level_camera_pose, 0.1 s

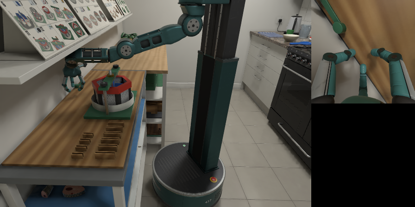R -473 474 1085, -14 98 14, 45 19 -87, 45, tips 0 -31 153, 27 16 153, -27 15 152. Base. Camera 527, 0 47 88, 100 0 0
R382619521486598514545519413045t500500500i500500500m500500500 B500500500

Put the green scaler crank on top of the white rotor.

R379619533484598510545517412045
